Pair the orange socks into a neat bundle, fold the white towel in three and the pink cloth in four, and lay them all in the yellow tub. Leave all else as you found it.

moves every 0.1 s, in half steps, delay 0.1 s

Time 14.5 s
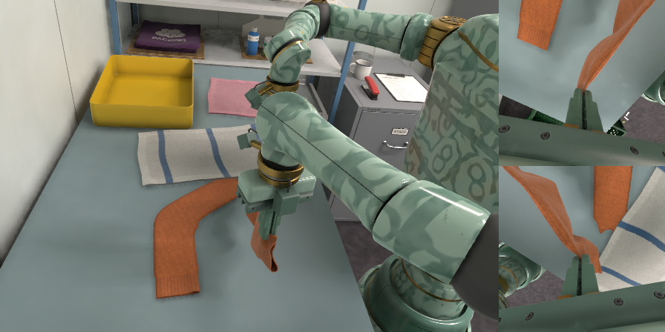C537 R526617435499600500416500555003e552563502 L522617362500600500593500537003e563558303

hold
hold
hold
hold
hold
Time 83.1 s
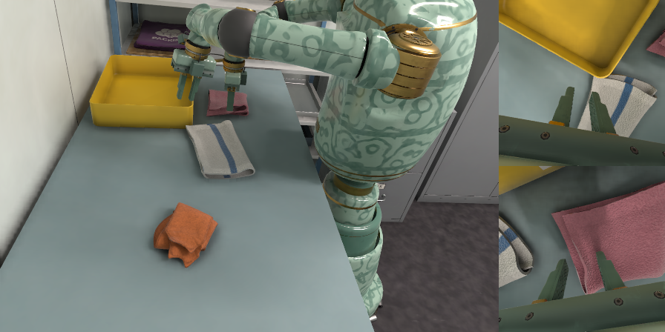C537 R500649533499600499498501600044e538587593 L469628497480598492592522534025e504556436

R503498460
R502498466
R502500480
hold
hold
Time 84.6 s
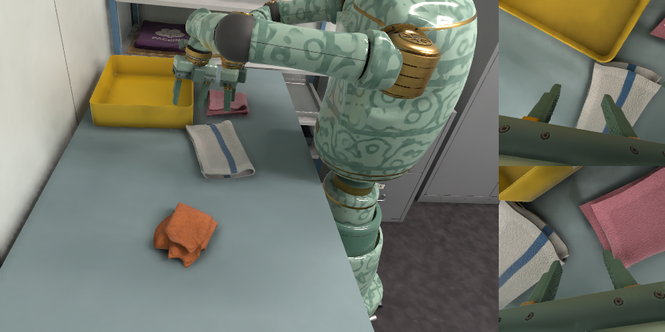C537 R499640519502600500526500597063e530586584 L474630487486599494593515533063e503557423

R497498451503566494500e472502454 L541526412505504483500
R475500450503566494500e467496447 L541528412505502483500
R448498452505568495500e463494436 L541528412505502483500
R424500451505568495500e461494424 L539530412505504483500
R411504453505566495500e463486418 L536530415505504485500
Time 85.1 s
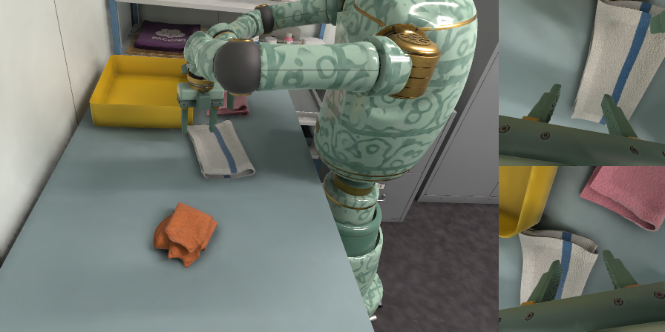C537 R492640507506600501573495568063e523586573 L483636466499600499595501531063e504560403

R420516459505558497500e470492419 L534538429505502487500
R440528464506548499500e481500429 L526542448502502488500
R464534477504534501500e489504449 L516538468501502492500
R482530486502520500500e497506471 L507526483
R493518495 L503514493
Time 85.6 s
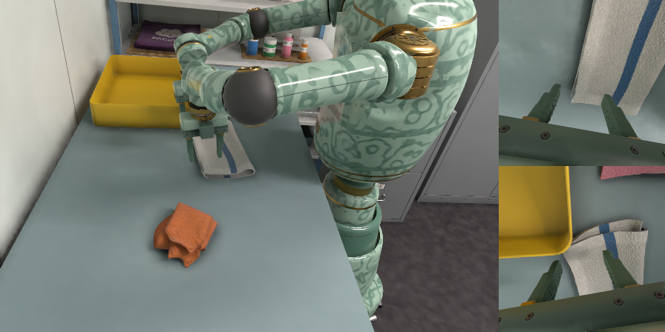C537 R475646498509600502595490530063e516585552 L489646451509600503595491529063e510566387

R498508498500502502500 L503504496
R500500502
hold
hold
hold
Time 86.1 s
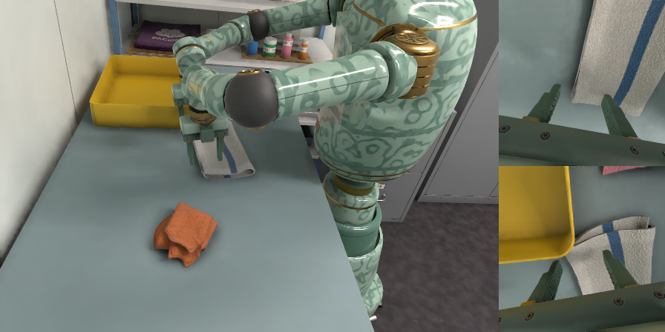C537 R475647498508600502595491529063e517586552 L489647451509600502595491529063e510566387

hold
L500498502
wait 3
R500508498 L506508499
R497526495 L512524500
R495540495 L514536501
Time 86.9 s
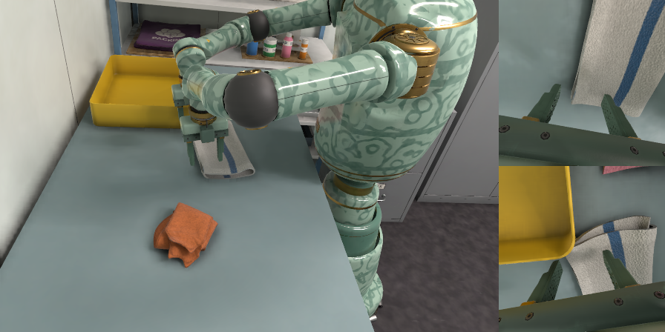C537 R475648498508600502595491529063e517586552 L490648451509600502595491529063e510567387

R499544496 L510540500
R502534498 L504530499
R502518498 L502518500
R502512498 L500510500
R502508498
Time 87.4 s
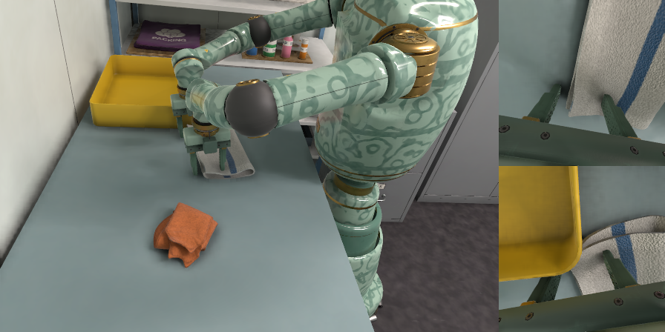C537 R474654497509600503595491529063e518589548 L492656451509600502595491529063e511572388

R502506498
hold
R500506498
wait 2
R506504501498500500491 L504504501500500500491
R510504502500500498482 L510504502500500498482
R512504502500500498500 L510504502500500498500
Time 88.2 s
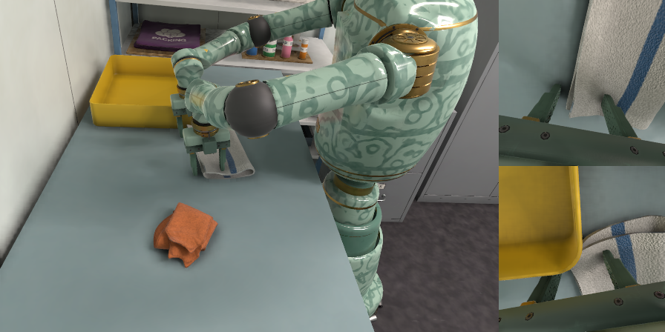C537 R475654498510599503595489529048e517589549 L493656452510599503595489529046e511572388

R508506501500500498490 L508504501501500496490
R511506504501500496500 L512504502501500494500
R511506504501500494490 L510504502501500494490
R513506505501500492490 L511504504501500492490
R509506504501500492490 L509506504501500492490
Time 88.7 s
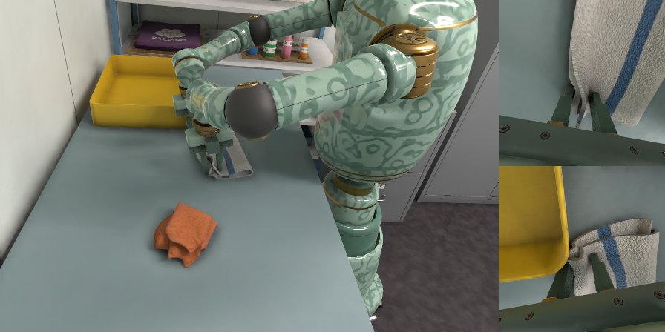C537 R478654498514599504595485529025e517589549 L495655452515599504595485528025e511572388

R511506504503500493490 L513506505501500494490
R511508504503500496491 L512506502501500496492
R513508505500500498492 L514506503500500498492
R513510505500500500494 L514508503500500498494
R511510504500500498494 L512508502500500498494
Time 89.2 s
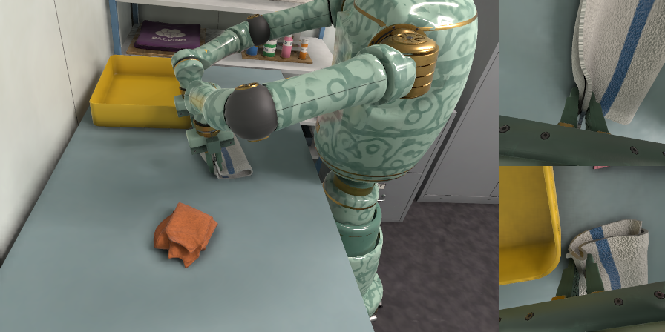C537 R479654499518598505594481529010e517589549 L497655453518598505594481528010e511573388

R509508504500500498495 L510506502500500498495
R513498507500500500495 L516496503500500500500
R522486510500500502495 L524482504498500502500
R532464512499500504500 L533460508497500504500
R540444514499500504500 L541442512497500504500
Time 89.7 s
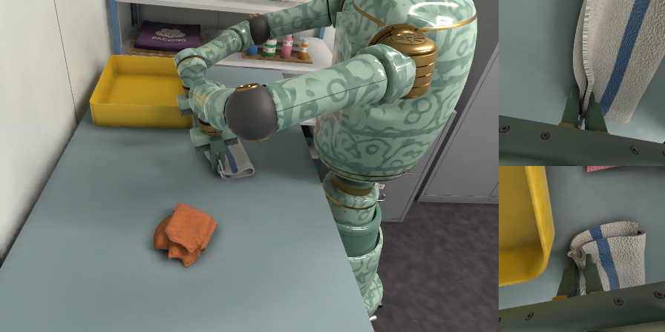C537 R483652500517598505594482529010e518588555 L500653454517598505594482529010e511571387

R544432516497500506500 L544430514499500506500
R546426517497500506500 L546424515499500506500
R546418517499500508500 L548416515497500507500
R546410515499500508500 L546412513497500507500
R538404513496500509500 L539406511496500509500
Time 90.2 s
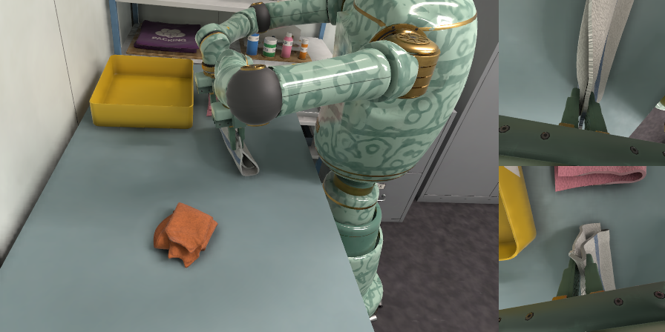C537 R494634503510599503595489529010e519580568 L511633457511599503595489529009e511560386

R528400511496500509500 L529404507496500509500
R517398507498500510500 L517400505496500511500
R507400503498500510500 L508402501496500511500
R502420500499500508500 L502422500497500507500
R500444502499500506500 L502446500497500506500
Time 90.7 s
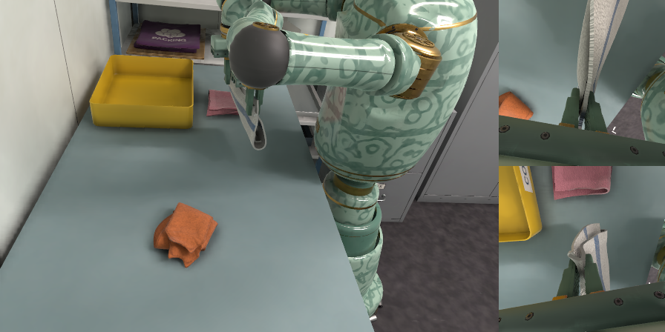C537 R499611505502600500596498529010e518569573 L516610459502600501596498529009e511547387

R500472502499500504500 L500474500
L500490500
hold
hold
hold
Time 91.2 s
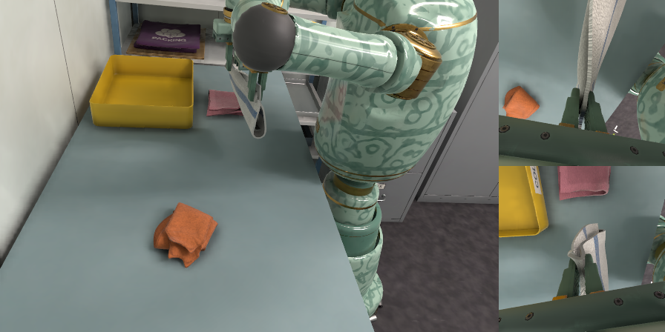C537 R499603505500600499596500529010e518564573 L516603459500600500596500529009e512542387

hold
hold
hold
hold
hold
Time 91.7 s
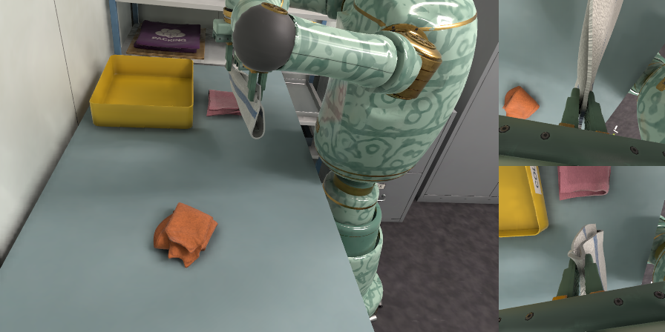C537 R499603505500600499596500529010e518564573 L516603459500600500596500529009e512542387

hold
hold
hold
hold
hold
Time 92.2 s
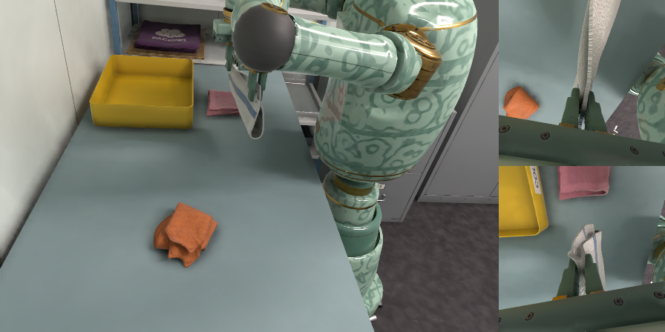C537 R499603505500600499596500529010e518564573 L516603459500600500596500529009e512542387

hold
hold
hold
hold
hold
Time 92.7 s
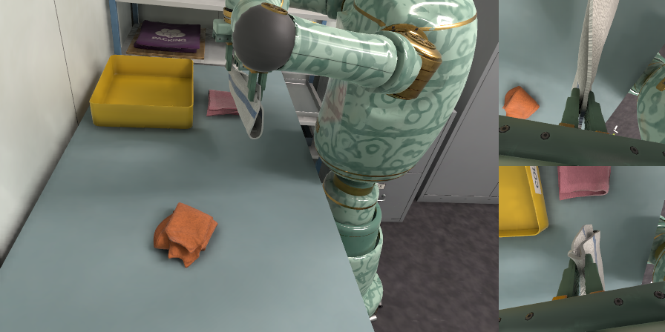C537 R499603505500600499596500529010e518564573 L516603459500600500596500529009e512542387

hold
hold
hold
hold
hold
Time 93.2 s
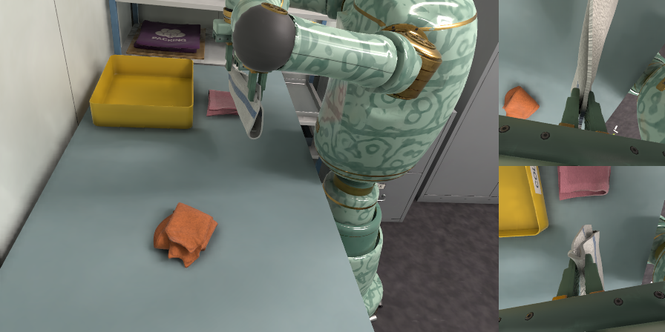C537 R499603505500600499596500529010e518564573 L516603459500600500596500529009e512542387

hold
hold
hold
hold
hold
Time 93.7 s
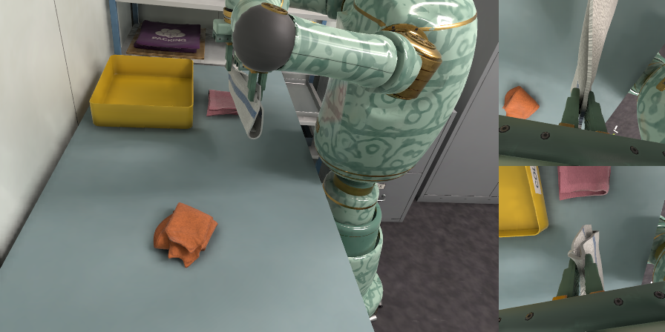C537 R499603505500600499596500529010e518564573 L516603459500600500596500529009e512542387

hold
hold
hold
hold
hold
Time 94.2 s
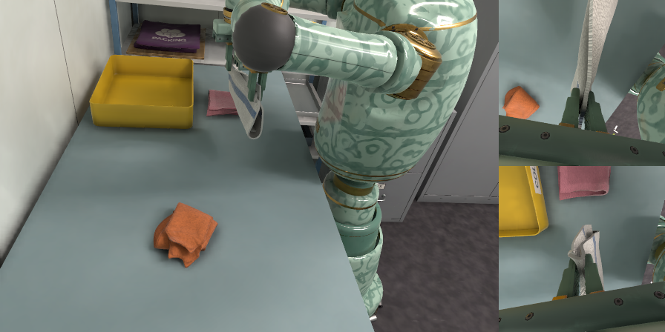C537 R499603505500600499596500529010e518565573 L516603459500600500596500529009e512542387

B502497500
B506491500
B511484500
B516477499
B520471499
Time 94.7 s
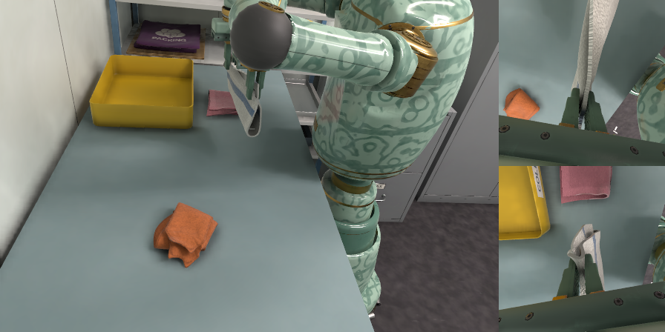C537 R497603510500600500596500529010e515564580 L514603464500600500596500529009e508542393

B522468499
B523467499
B523467499
B521469499
B518474499
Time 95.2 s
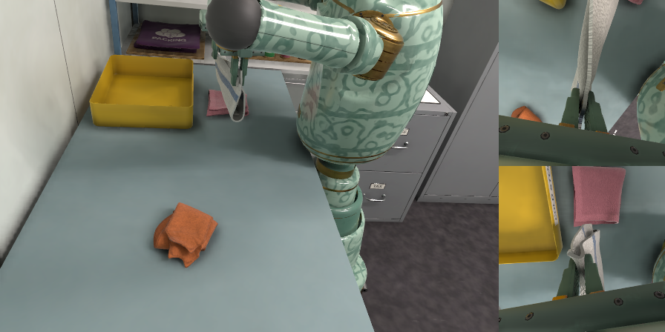C537 R487603526500600499596500528010e506565594 L504603480500600500596500528009e499542408

B514480499
B509487500
hold
hold
hold
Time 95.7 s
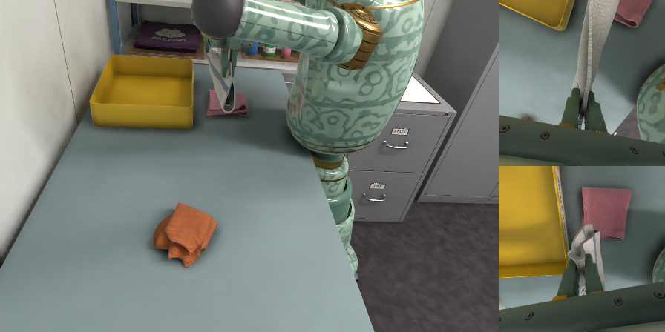C537 R482604536500600499596500528010e501565604 L498603490500600500596500528009e493542418

hold
hold
L500498500500500500500
hold
hold
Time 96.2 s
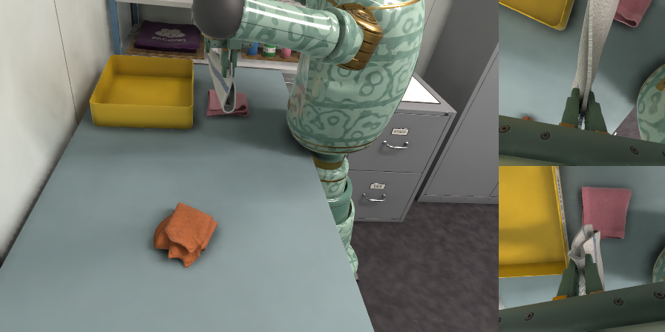C537 R482603536500600499596500528010e501564604 L498603490500600500596499528009e494542417

L502500500
hold
hold
hold
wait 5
R492500513500502500500 L488500512500502502500
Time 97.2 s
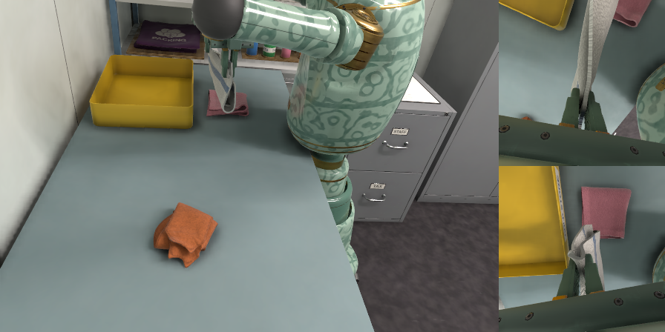C537 R482603536500600499596500528010e501564604 L499603490501600500596499528009e494542418

R476502528500504500500 L469500527500504500500
R458504551500508500500 L446502547500508500500
R445504567500510502500 L429504562500512502500
R439504576500512502500 L418504570500512502500
R437506578502514502500 L415504574500512502500
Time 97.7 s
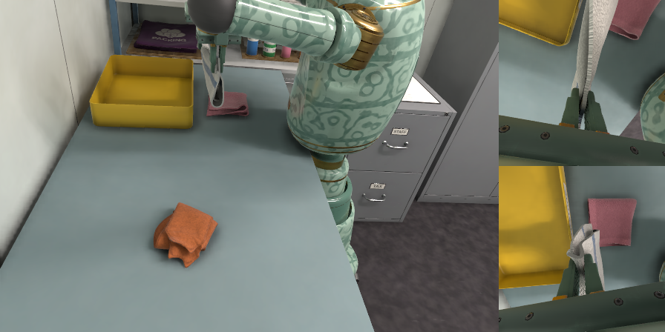C537 R472604547500600499597500523010e505564612 L486604500501600500597499522009e489542430

R437508576502514502500 L415506572500514502500
R440514572502512500500 L422512569502514502500
R455532555502510500500 L441530552502510502500
R473554534 L461554533502506502500
R489576514500504502500 L481576515502504502500
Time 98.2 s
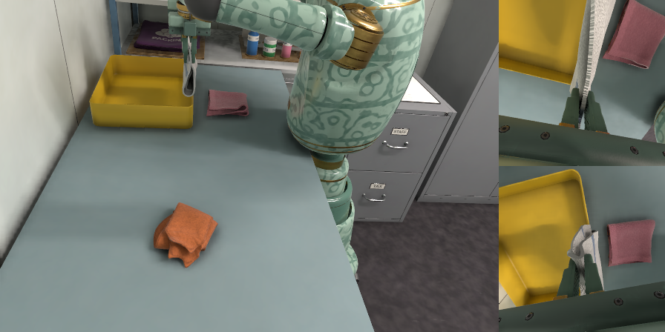C537 R458610565500600499599500513010e508566616 L468609516501600499599499514009e486546448

R493586503499502504500 L489588502499504504500
R482582497499502508500 L480584496499502508500
R465568493498502512500 L462570495500500512500
R447556490499502518500 L446558494499500518500
R439550489498502520500 L437550490498502522500
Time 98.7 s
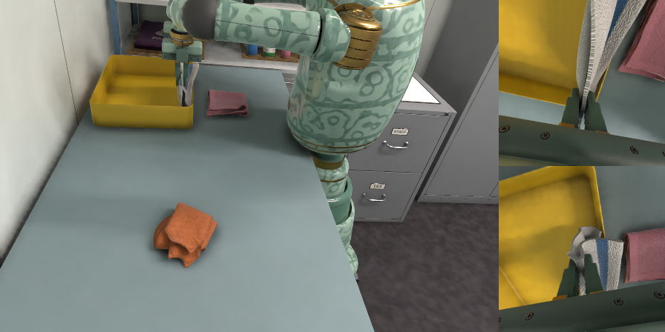C537 R452630565495600498599505512010e509577613 L461630517496600499599504513009e485557451

R439550491498500522500 L438550493498502522500
R443550491496500520500 L443552491498500520500
R451548491497500518500 L450552493499500516500
R457546492497500516500 L456550494499502514500
R469536494500500512500 L466540496498500512500
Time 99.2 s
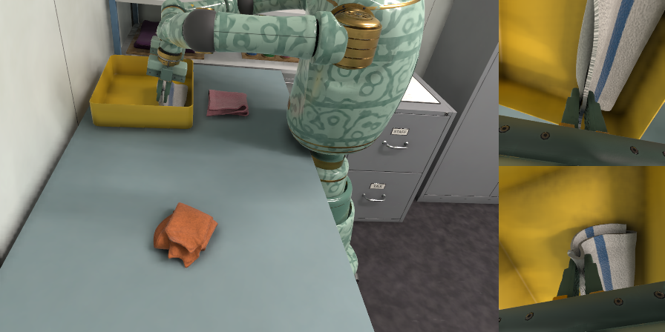C537 R437644563480598497597521511009e508586606 L446643515481598498597519512009e485566455

R480522496499500508535 L478526498498500510535
R490508498 L490512498
R496502497
hold
hold
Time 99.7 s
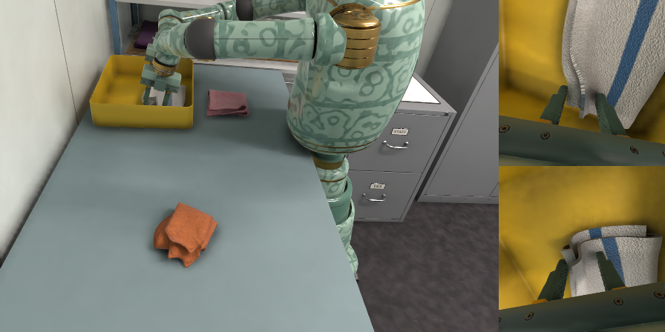C537 R433648563475597496596525511044e507588604 L442648514476597497596524511044e485568456

hold
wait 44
R500498500 L498500500
R486498497 L486500499
R472500497 L474500497
R458500494 L460498495
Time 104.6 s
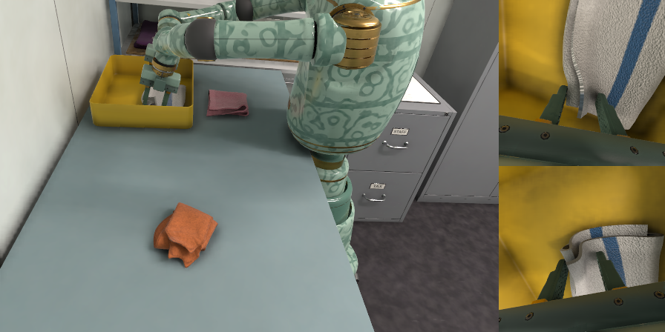C537 R432648563475597496596525511044e507588603 L441649514476597497596525511044e485568456

R454500494 L454498494
R459498492 L458498496
R466500496 L464498495
R480498496 L480498498
R492498499
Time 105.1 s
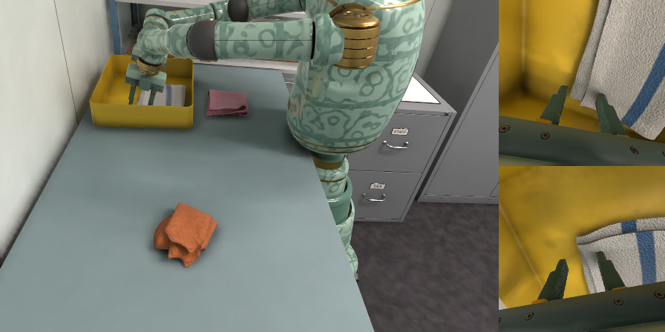C537 R422648561476597496596525511044e501586592 L430649513476597497596524511044e486571462

hold
hold
R500482500 L500482498
R500462500 L500460498
R500434500 L501432496
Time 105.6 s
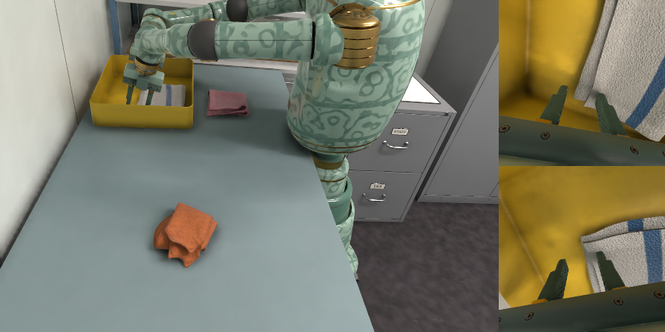C537 R420646561475597496596525511044e501584592 L429646513475597497596525511044e486568461

R500420500 L503418493500498500519
R500432500 L509434475502494498500
R500456498 L519464453505488497526
R500470498 L532482418509478496500
R500472500 L541486390511470494500
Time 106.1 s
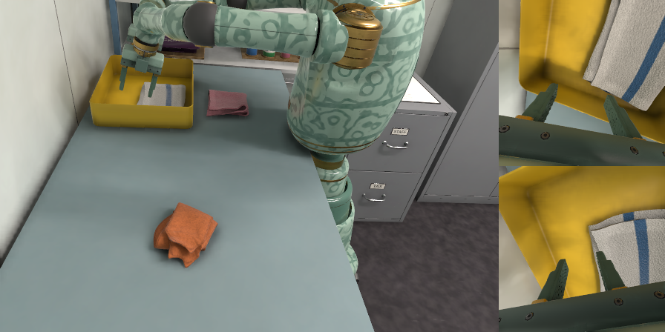C537 R420631561475597496596525511044e499577595 L432632506477597498596524518072e485558447

R502482500 L550496373512466492500e522500362
R502492498 L553504371512466490500e536508364
L553510371512466490500
L553510371512464490500
L553512371510464490500
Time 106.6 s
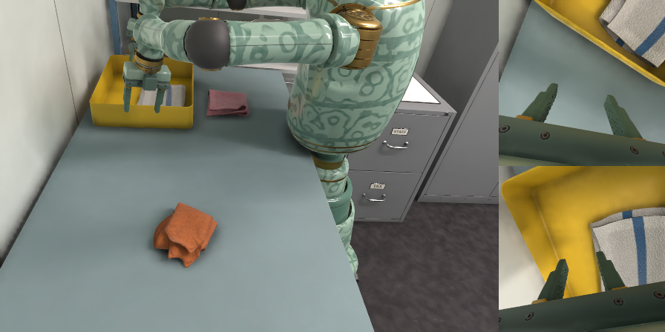C537 R420628561475597496596525511044e499575595 L444632474483599503587514547072e495559412

L553512371508464489500
L553512371508464489500
L555512370508464487500
L555512370508464487500
L553512370508464489500
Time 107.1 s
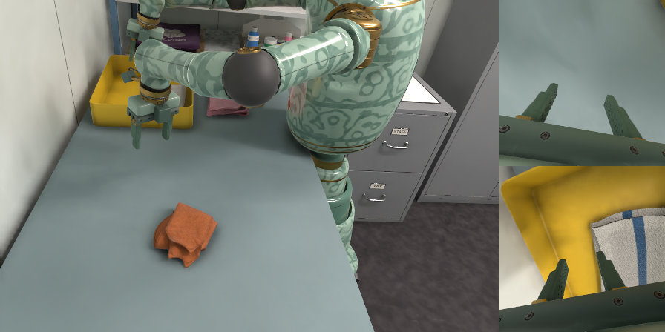C537 R420628561475597496596525511044e499575595 L456634444490599506570503571072e511560391

L553510371506464489500
L552508373507464487500
L552510373507464487500
L552510373507464487500
L549508377504466489500
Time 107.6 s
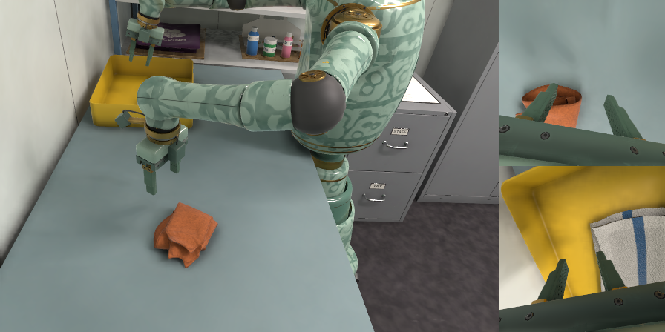C537 R420628561475597496596525511044e499575595 L471637407498599512540490591072e539561376

L546506384504470489500
L537506413502476490500
L525502444501484494500
L511500474
hold
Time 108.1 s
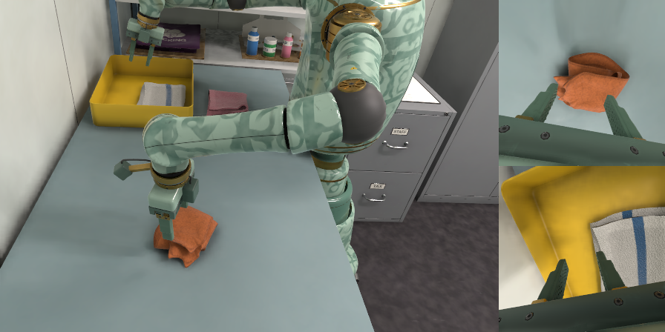C537 R420628561475597496596525511044e499575595 L480638384502599515519485597072e548561374

L500500500498500500500
hold
hold
L502502500500500500512
L506522499498500500500
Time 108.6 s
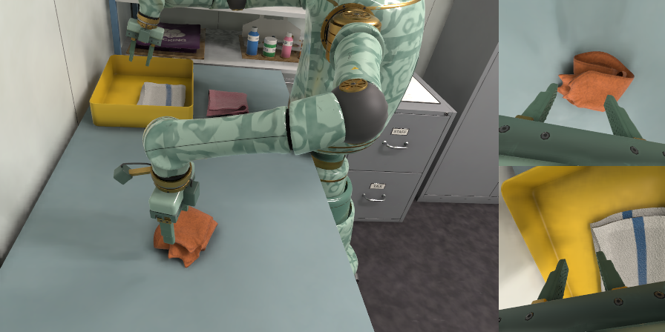C537 R420628561475597496596525511044e499575595 L480639384503599514519486597072e547561374

L511542498496500499500
L508554500
L502554500
L500554502500500502500
L500550500
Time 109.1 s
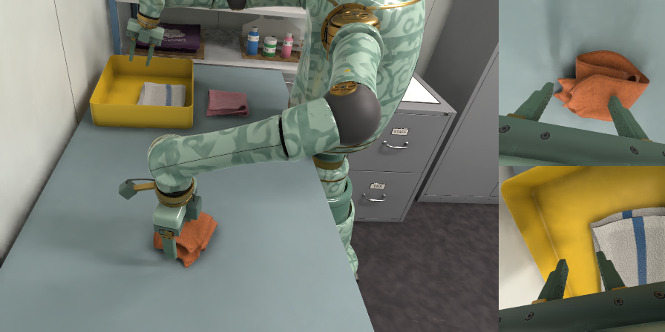C537 R420628561475597496596525511044e499575595 L482649384503599513519487597084e545563374

L502530500
L502502498
hold
L500500500
hold
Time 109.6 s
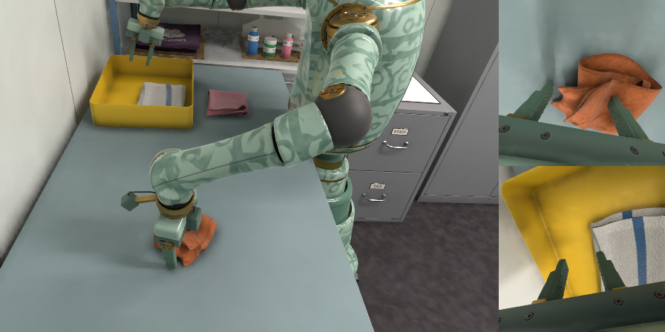C537 R420628561475597496596525511044e499575595 L482655384502599513519487597084e543564375

L500502500
hold
hold
hold
hold
hold
hold
hold
hold
hold
L502502500
L502504500
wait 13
L501504504500500500491
L502504509502500498482
